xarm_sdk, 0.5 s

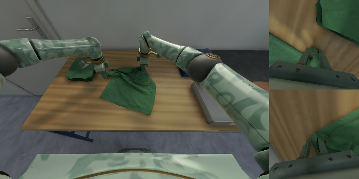R 667 -58 33, 22 1 -97, -97 1 -22, 26. L 586 197 30, 7 -1 -100, 98 17 7, 34. Base. Head 0 55. Camera 159 0 471, 57 0 -82, 0 -100 0
right.set_servo_cartesian([667.0, -58.0, 33.0, -167.1, 0.6, -90.5])
right.set_gripper_position(204)
left.set_servo_cartesian([585.7, 197.1, 29.6, 176.0, 1.4, 99.7])
left.set_gripper_position(261)
base.move(0.0, 0.0, 0.0)
head.move(0.0, 55.0)

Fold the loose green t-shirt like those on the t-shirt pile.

right.set_servo_cartesian([674.8, -59.0, 63.9, -165.6, 0.7, -90.5])
right.set_gripper_position(390)
left.set_servo_cartesian([583.7, 196.5, 61.2, 176.2, 1.3, 99.7])
left.set_gripper_position(408)
base.move(0.2, 0.0, 0.0)
